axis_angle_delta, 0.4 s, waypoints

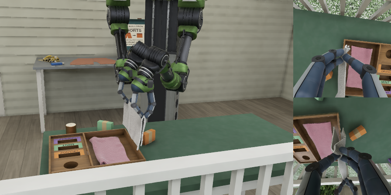R 542 77 205, 23 20 -95, -66 75 0, 0, tips 0 -13 145, 12 1 145, -12 2 146. L 691 208 205, 23 20 -95, 66 -75 0, 0, tips 0 9 145, 12 -4 146, -12 -3 146. Base. Camera 1646 584 575, -90 -35 -28, -37 93 3

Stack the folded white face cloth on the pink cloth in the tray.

right position: -0.5 -0.2 -4.5; rotation: -0.08 0.09 -0.99 0.5; thumb: 0.0 2.7 -1.5; index: 0.0 -1.8 -1.0; middle: 0.0 -2.0 -1.1
left position: -0.3 -0.2 -4.4; rotation: 0.17 -0.63 -0.75 0.6; thumb: 0.0 -2.7 -1.6; index: 0.0 2.0 -1.1; middle: 0.0 2.0 -1.1
base: 0.0 0.0 0.0
